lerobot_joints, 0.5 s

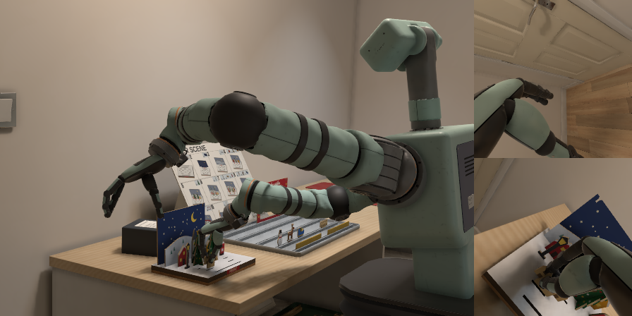R joints 66 12 -55 86 48 -104 96, 545 69 49, 8 -2 -100, 99 12 8, 0, tips 13 34 104, 17 46 105, 3 44 105. L joints 101 90 -88 114 106 -122 121, 478 432 232, -23 29 -93, -73 -68 -3, 81, tips 13 10 103, 18 -89 104, 3 -90 105. Torso joints 215. Base. Camera -348 1404 508, 52 -84 -13, -85 -53 4
{"right_j1.pos": 65.8, "right_j2.pos": 12.0, "right_j3.pos": -55.4, "right_j4.pos": 85.9, "right_j5.pos": 48.0, "right_j6.pos": -103.5, "right_j7.pos": 96.4, "right_grip.pos": 0, "right_thumb_x.pos": 13.2, "right_thumb_y.pos": 34.3, "right_thumb_z.pos": 104.2, "right_index_x.pos": 17.0, "right_index_y.pos": 45.6, "right_index_z.pos": 105.3, "right_middle_x.pos": 3.5, "right_middle_y.pos": 44.2, "right_middle_z.pos": 105.3, "left_j1.pos": 101.0, "left_j2.pos": 90.3, "left_j3.pos": -88.0, "left_j4.pos": 113.5, "left_j5.pos": 105.8, "left_j6.pos": -121.8, "left_j7.pos": 120.6, "left_grip.pos": 100, "left_thumb_x.pos": 12.9, "left_thumb_y.pos": 10.4, "left_thumb_z.pos": 103.1, "left_index_x.pos": 18.2, "left_index_y.pos": -89.1, "left_index_z.pos": 104.3, "left_middle_x.pos": 3.4, "left_middle_y.pos": -89.6, "left_middle_z.pos": 105.5, "t1.pos": 215.5, "forward.pos": 0.0, "left.pos": 0.0, "turn_left.pos": 0.0}

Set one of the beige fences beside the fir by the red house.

{"right_j1.pos": 65.7, "right_j2.pos": 12.3, "right_j3.pos": -55.9, "right_j4.pos": 85.6, "right_j5.pos": 47.6, "right_j6.pos": -102.1, "right_j7.pos": 95.0, "right_grip.pos": 0, "right_thumb_x.pos": 14.6, "right_thumb_y.pos": 45.6, "right_thumb_z.pos": 100.1, "right_index_x.pos": 16.7, "right_index_y.pos": 38.3, "right_index_z.pos": 102.4, "right_middle_x.pos": 4.0, "right_middle_y.pos": 38.7, "right_middle_z.pos": 103.3, "left_j1.pos": 101.0, "left_j2.pos": 90.3, "left_j3.pos": -88.0, "left_j4.pos": 113.5, "left_j5.pos": 105.8, "left_j6.pos": -121.8, "left_j7.pos": 120.6, "left_grip.pos": 100, "left_thumb_x.pos": 12.9, "left_thumb_y.pos": 10.7, "left_thumb_z.pos": 103.1, "left_index_x.pos": 18.2, "left_index_y.pos": -89.3, "left_index_z.pos": 104.3, "left_middle_x.pos": 3.4, "left_middle_y.pos": -89.8, "left_middle_z.pos": 105.4, "t1.pos": 215.5, "forward.pos": 0.0, "left.pos": 0.1, "turn_left.pos": 0.0}
